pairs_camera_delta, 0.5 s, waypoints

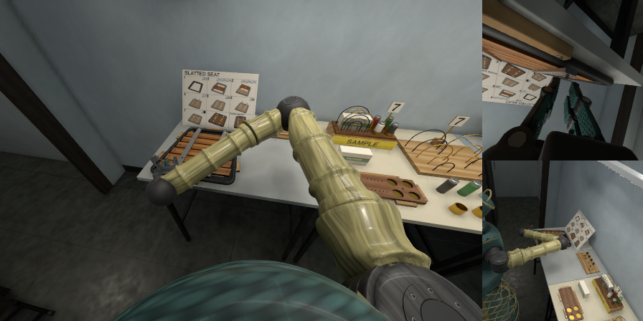R -289 15 734, -23 -34 91, -97 18 -18, 20. Base. Head -18 45. Camera 592, 0 -71 -71

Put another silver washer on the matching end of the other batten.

position x=+0 y=+6 z=+6 rotation rx=+0.0 ry=+0.2 rz=+0.3 grip=-2 | base forward=+0 left=+0 turn_left=+0.0 | head pan=+0.1 tilt=+0.0
